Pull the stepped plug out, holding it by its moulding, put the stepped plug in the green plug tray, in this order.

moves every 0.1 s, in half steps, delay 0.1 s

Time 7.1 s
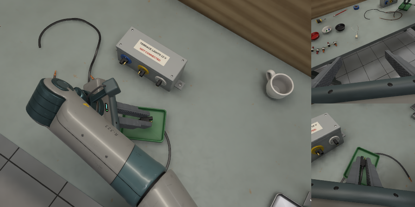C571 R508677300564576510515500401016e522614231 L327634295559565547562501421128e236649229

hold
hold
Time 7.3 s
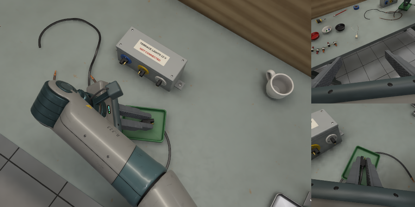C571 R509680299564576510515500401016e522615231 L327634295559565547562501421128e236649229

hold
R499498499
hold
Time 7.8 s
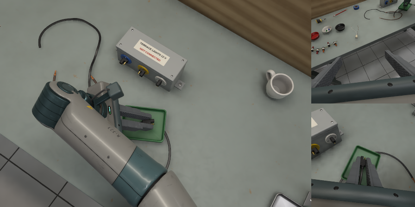C571 R509681299564576510515500401017e522615231 L327634295559565547562501421128e236649229

hold
hold
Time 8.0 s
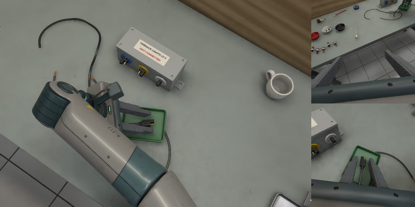C571 R509681299564576510515500401033e522615231 L327634295559565547562501421128e236649229

R499492499500500500503
R494474497
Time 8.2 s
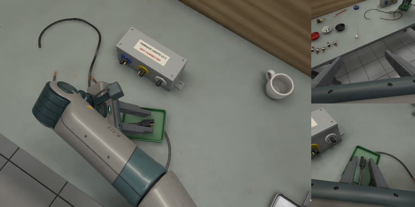C571 R509681299564576510515500401036e522615231 L327634295559565547562501421128e236649229

R487450495500500503520
R475428494500500511500
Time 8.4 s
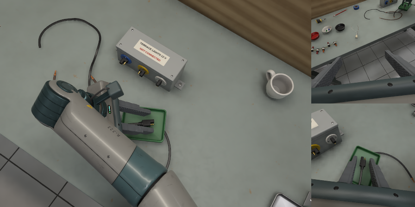C571 R509679299564576509515500401051e522615231 L327634295559565547562501421128e236649229

R462418492498500521522
R452418490495500532500
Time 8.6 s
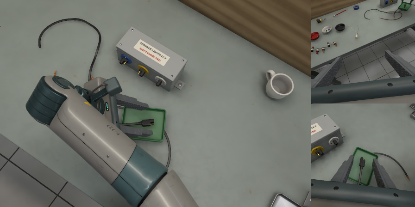C571 R507674299562578509515500401071e522613230 L327634295559565547562501421128e236649229

R447424490495500538512
R454434492495500535500
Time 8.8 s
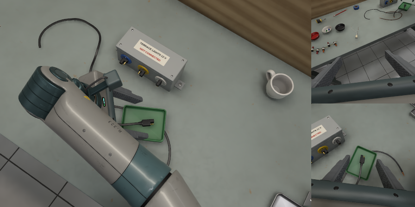C571 R503667298555583509515500401090e523611230 L327634295559565547562501421128e236649229

R461448493495500530500
R473466495497500520500
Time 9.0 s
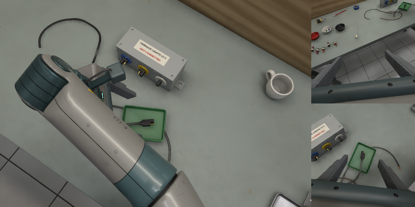C571 R500663298548587508515500401090e524609229 L327634295559565547562501421128e236649229

hold
hold
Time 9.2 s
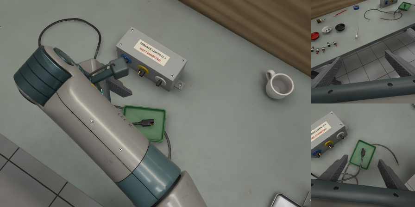C571 R497660298541591507515500401090e524608229 L327634295559565547562501421128e236649229

hold
hold
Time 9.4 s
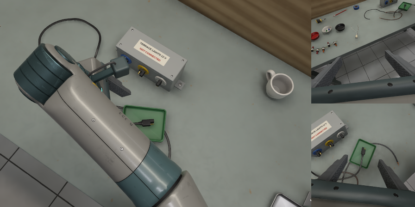C571 R497659298540591506515500401090e524607228 L327634295559565547562501421128e236649229

hold
hold
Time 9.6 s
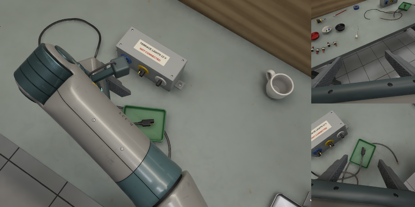C571 R497659298540591506515500401090e524607228 L327634295559565547562501421128e236649229

hold
hold
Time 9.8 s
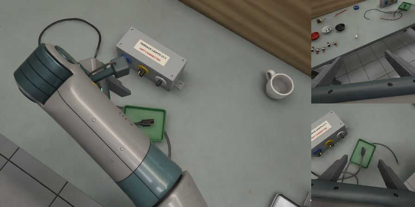C571 R497659298540591506515500401090e524607228 L327634295559565547562501421128e236649229

hold
hold
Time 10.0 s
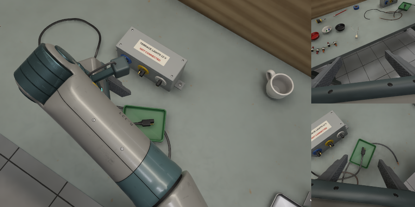C571 R497659298540591506515500401090e524607228 L327634295559565547562501421128e236649229

done
